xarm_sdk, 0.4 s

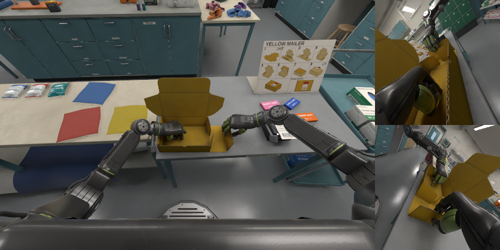R 454 -198 855, 5 27 -96, 18 94 27, 12, tips 15 34 124, 21 60 125, 4 61 125, -13 60 122, -27 62 110. L 455 29 814, 10 -32 -94, -28 90 -33, 0, tips 21 -44 80, 17 -47 124, 6 -43 74, -10 -40 66, -22 -38 60. Base. Head 0 54. Camera 93 -1 1430, 59 0 -81, 0 -100 0
right.set_servo_cartesian([453.9, -198.5, 855.0, 164.2, -0.3, 169.1])
right.set_gripper_position(102)
right.move_thumb(15.4, 33.9, 124.1)
right.move_index(20.9, 60.2, 125.4)
right.move_middle(4.0, 60.6, 125.0)
right.move_ring(-12.5, 60.2, 121.7)
right.move_little(-27.3, 62.1, 109.5)
left.set_servo_cartesian([455.5, 29.4, 814.3, -160.5, 0.1, -162.5])
left.set_gripper_position(0)
left.move_thumb(21.1, -44.0, 80.2)
left.move_index(17.3, -47.3, 124.4)
left.move_middle(5.9, -43.5, 74.3)
left.move_ring(-9.7, -40.0, 66.3)
left.move_little(-22.2, -38.4, 59.5)
base.move(0.0, 0.0, 0.0)
head.move(-0.1, 54.1)

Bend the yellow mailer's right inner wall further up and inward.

right.set_servo_cartesian([454.5, -198.6, 854.6, 164.2, -0.3, 169.1])
right.set_gripper_position(0)
right.move_thumb(16.4, 45.6, 120.7)
right.move_index(20.9, 55.0, 123.3)
right.move_middle(4.0, 58.6, 124.0)
right.move_ring(-12.5, 56.3, 121.7)
right.move_little(-27.3, 58.6, 109.5)
left.set_servo_cartesian([454.8, 30.1, 805.4, -161.3, 0.0, -162.5])
left.move_thumb(21.7, -44.7, 80.5)
left.move_index(16.3, -49.6, 125.3)
left.move_middle(5.9, -43.4, 74.6)
left.move_ring(-10.0, -39.9, 66.2)
left.move_little(-22.0, -38.0, 60.0)
